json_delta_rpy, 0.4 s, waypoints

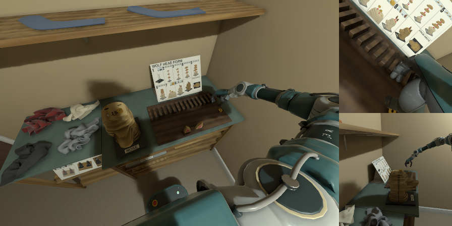R 504 -516 135, -1 0 -100, 98 18 -1, 36, tips 15 21 124, 23 72 125, 6 73 126, -10 40 66, -21 39 59. Base. Head -20 53. Camera 122 -32 727, 56 -20 -80, -34 -94 0

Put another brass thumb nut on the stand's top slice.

{"arm": {"position": {"x": -4.2, "y": -71.0, "z": -36.1}, "rotation": {"roll": -0.2, "pitch": -0.2, "yaw": -5.2}, "grip": 0.39, "thumb": {"thumb_x": -0.6, "thumb_y": -1.0, "thumb_z": 0.3}, "index": {"index_x": 0.0, "index_y": 0.1, "index_z": 0.0}, "middle": {"middle_x": 0.0, "middle_y": 0.1, "middle_z": 0.0}, "ring": {"ring_x": -0.1, "ring_y": 0.4, "ring_z": -0.8}, "little": {"little_x": 0.4, "little_y": 0.0, "little_z": -0.2}}, "base": {"forward": 0.0, "left": -0.1, "turn_left": 0.0}, "head": {"pan": 0.1, "tilt": -0.1}}
